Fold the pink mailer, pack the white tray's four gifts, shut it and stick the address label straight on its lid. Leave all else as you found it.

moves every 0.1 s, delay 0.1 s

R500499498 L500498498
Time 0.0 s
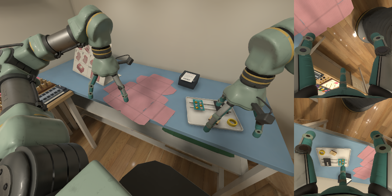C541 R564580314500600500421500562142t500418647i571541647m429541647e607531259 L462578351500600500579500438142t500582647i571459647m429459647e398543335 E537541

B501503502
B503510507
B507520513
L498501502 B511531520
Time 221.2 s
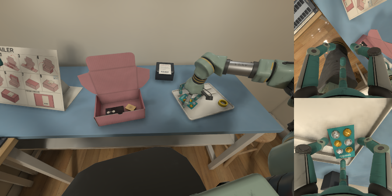C546 R555623367493599515400494496083t500451647i543524646m457525647e612552314 L398543317496599517510484598044t500530647i525485647m474485647e374499244 E485546

Rt500505500i495498501m504497500
Rt500505500m504497500
Rt500505500i496498501m504497500
Rt500505500i496498500m505498500
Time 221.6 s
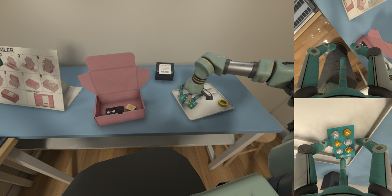C546 R555623367493599515400494496072t500457647i540523647m462522647e612553314 L398543317496599517510484598044t500530647i525485647m474485647e374499244 E485546

Rt500506500i496497500m505498500
Rt500506500i496497500m505498500
Rt500501500i499499500m501499500
Rt500504498i494496499m505497498
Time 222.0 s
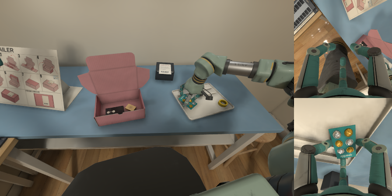C546 R555623367493599515400494496065t500462647i538522647m466520647e612553314 L398543317496599517510484598044t500530647i525485647m474485647e374499244 E485546

Rt500507497i489494498m509494497
Rt500510498i487492498m511493497
Rt500508498m510495498
Ri489492498m508497498
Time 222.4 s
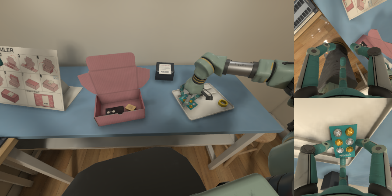C546 R555623367494599516400494496060t500464646i537522646m469517646e612553314 L398543317496599517510484598044t500530647i525485647m474485647e374499243 E485546

Rt500508498m507498498
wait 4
R500497499i490491498m508498499
R500494499
R500488499i489490497
R500481499
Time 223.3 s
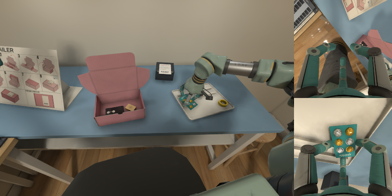C546 R555623367494599516400494496060t500464646i537522646m470518646e612552314 L398543317496599517510484598044t500530647i525485647m474485647e374499243 E485546

R500471499t500509498i490491498m508496498
R500464499t500509498i490491498m506495498
R500470499
hold
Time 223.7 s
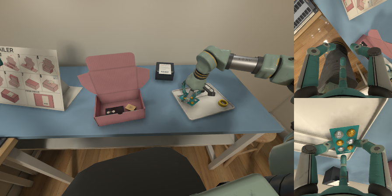C546 R555615367494599516400494496049t500467646i534520646m479514644e612549313 L398543317496599517510484598044t500530647i525485647m474485647e374499243 E485546

hold
R500498499
hold
hold
R491491495500494499500e495492504
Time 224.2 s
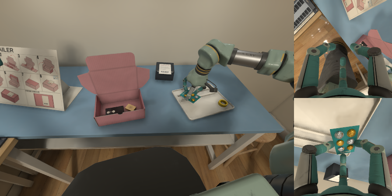C546 R555611367494599516400494496047t500467646i534521647m481512643e613548313 L398543317496599517510484598044t500530647i525485647m474485647e374499243 E485546

R482484491500487498500
R475478488500482498500
R472476487499479498500
R464474483499473497500
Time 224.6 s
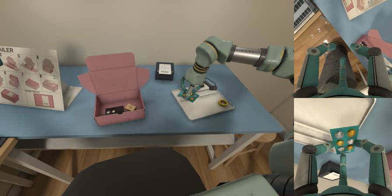C546 R550607365494599515401496485047t500467646i534521647m481512643e611544315 L398543317496599517510484598044t500530647i525485647m474485647e374499243 E485546

R455472480498467496500
R449475477499462496500
R446479475498461496500
R446486475498460496500
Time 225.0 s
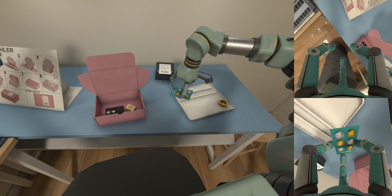C546 R537599360493599511412499452047t500467646i534521647m481512643e603539320 L398543317496599517510484598044t500530647i525485647m474485647e374499243 E485546

R446491475498460496500
R446496476498460496500e451486522
R446498478499460496500
R445498482499460496500i490489496
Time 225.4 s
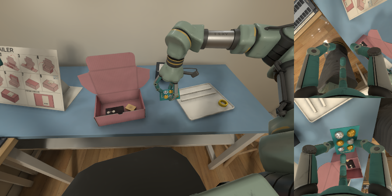C546 R518596352494600506443501418047t500467646i534521647m481512643e589533327 L398543317496599517510484598044t500530647i525485647m474485647e374499243 E485546

R443498486498460496500
R440499491498460496500
R439500493498462497500
R445500495499470498500
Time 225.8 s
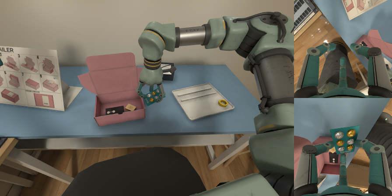C546 R499595347497600501487501401047t500467646i534521646m481512643e570529334 L398543317496599517510484598044t500530647i525485647m474485647e374499243 E485546

R452500496500480499500
R458501497500488499500
R460501497500491500500
R461503497
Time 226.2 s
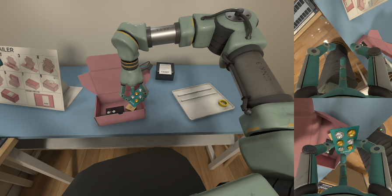C546 R482596346500600500515500401047t500467646i534521646m481512643e551528336 L398543317496599517510484598044t500530647i525485647m474485647e374499243 E485546

R462504497
R462505497
R462506497
R459507497
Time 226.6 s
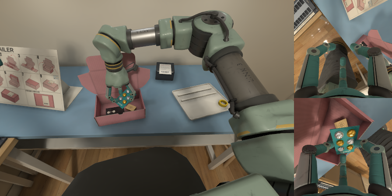C546 R469598345500600500520500402047t500467646i534521646m481512643e538530336 L398543317496599517510484598044t500530647i525485647m474485647e374499243 E485546

R459509497
R470506497
hold
R497500499
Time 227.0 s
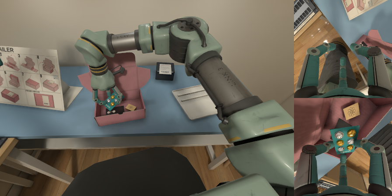C546 R455601345500600499520499402047t500467646i533521646m481512643e524533333 L398543317496599517510484598044t500530647i525485647m474485647e375499243 E485546

hold
hold
R501498499500499500500
hold
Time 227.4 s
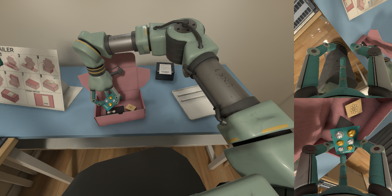C546 R454601345500600500520500402046t500467646i533520646m481512643e523533333 L398543317496599517510484598044t500530647i525485647m474485647e375499243 E485546

hold
hold
R500514501
R500529502
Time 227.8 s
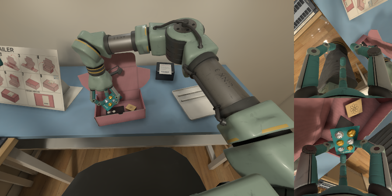C546 R454601345500600500521500402046t500467646i532520646m481512643e523533333 L398543317496599517510484598044t500530647i525485647m474485647e375499243 E485546

R500543502
R500545501
R500541499
R501535499
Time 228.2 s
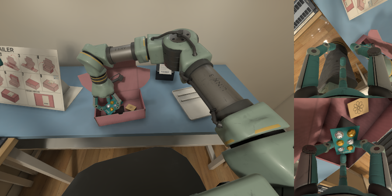C546 R453612345500600499521499402046t500467646i532520646m481512643e522541334 L398543317496599517510484598044t500530647i525485647m474485647e375499243 E485546

R502527498
R502520499
R501512499
Rt500507499i491489497m499500501
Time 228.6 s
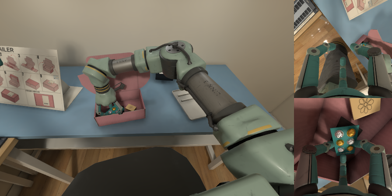C546 R453623345500600500521500402046t500467646i532520646m481512643e521548335 L398543317496599517510484598044t500530647i525485647m474485647e375499243 E485546

Rt500508498i490493498m499500501
hold
hold
Rt500506498i492494498m497501501
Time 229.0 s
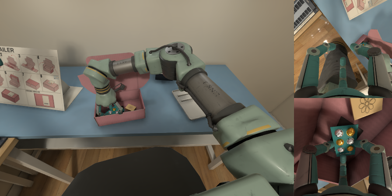C546 R453624346500600500521500402046t500467646i533520646m481512642e521548335 L398543317496599517510484598044t500530647i525485647m474485647e374499244 E485546

Rt500498500i498498500m490505503
Rt500489501i506502501m481510504
Rt500486501i509503501m478512504
Rt500485501i511504501m477512503
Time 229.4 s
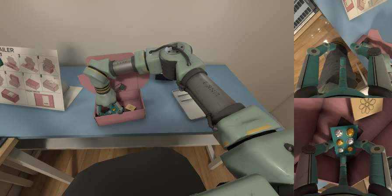C546 R453624346500600500521500402050t500465646i532521645m478514644e521548335 L398543317496599517510484598044t500530647i525485647m474485647e374499244 E485546

Ri511504501m477512502
Rt500498500i510503501m478511502
Rt500501500i508503501m479511502
Rm485507500
